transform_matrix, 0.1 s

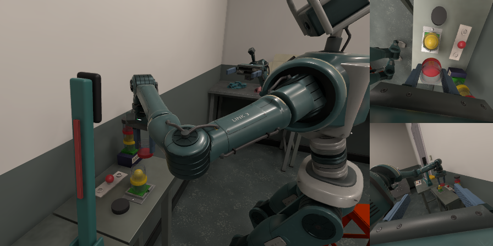R 346 -98 1163, 5 100 -7, 100 -5 -1, 110. L 441 378 958, 1 0 -100, 97 22 1, 47. Base. Camera -34 788 1301, 56 -74 -38, -79 -62 4
right matrix: 0.016 0.999 0.048 0.346 0.068 -0.049 0.996 -0.098 0.998 -0.013 -0.069 1.163; gripper: 0.110
left matrix: -0.223 0.975 0.006 0.441 0.975 0.223 0.005 0.378 0.003 0.007 -1.000 0.958; gripper: 0.047
base: 0.000 0.000 0.000

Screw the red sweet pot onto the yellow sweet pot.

right matrix: 0.016 0.999 0.048 0.346 0.069 -0.049 0.996 -0.098 0.997 -0.013 -0.070 1.163
left matrix: -0.588 0.809 -0.001 0.424 0.809 0.588 0.005 0.410 0.004 0.002 -1.000 0.963; gripper: 0.043
